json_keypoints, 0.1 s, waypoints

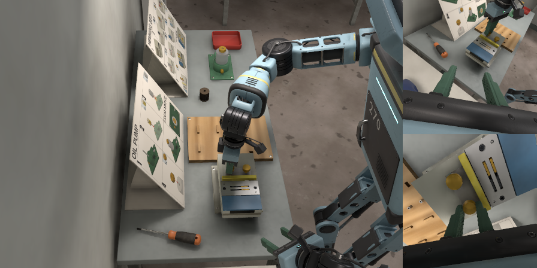R 505 -35 101, 1 1 -100, 25 97 1, 23. L 429 280 219, 37 -73 -58, -89 -46 0, 50. Base. Camera 667 791 1193, -5 -66 -75, -100 5 3
{"right": {"points": [503.7, -35.9, 221.1, 499.5, -56.1, 101.0, 510.3, -14.3, 101.3]}, "left": {"points": [384.5, 367.5, 287.8, 398.1, 264.1, 218.7, 460.5, 296.4, 218.4]}, "base": [0.0, 0.0, 0.000]}

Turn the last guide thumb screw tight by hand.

{"right": {"points": [501.3, -36.1, 221.4, 493.3, -40.2, 101.3, 510.2, -29.1, 101.5]}, "left": {"points": [384.2, 367.0, 288.3, 398.4, 263.9, 219.0, 460.6, 296.6, 218.8]}, "base": [-0.1, 0.1, 0.000]}
